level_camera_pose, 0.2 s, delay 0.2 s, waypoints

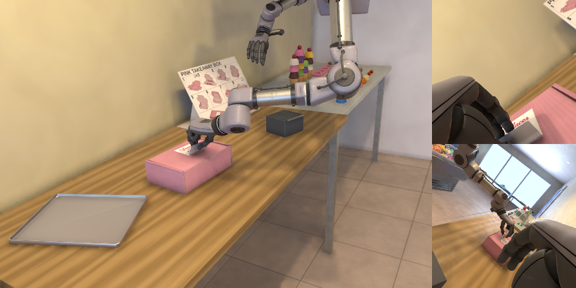R 181 324 1771, -12 94 -32, -32 -34 -89, 52, tips 15 13 125, 24 80 126, 5 80 125, -14 81 122, -35 81 109. L -93 496 1251, -37 88 30, 69 48 -55, 9, tips 14 -35 123, 21 -59 125, 5 -60 125, -12 -42 57, -28 -40 52. Base. Camera 1387, -2 37 93, 100 6 0
R545581693488594468468466411052t500500500i500500500m500500500r500500500l500500500 L477624563463588530569548445009t500500500i500500500m500500500r500500500l500500500 B500500500

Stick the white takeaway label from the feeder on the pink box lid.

Rt500500501m500500499 L476625563475595520574533441038t501520500i501487500m500488500r500501505l500501505
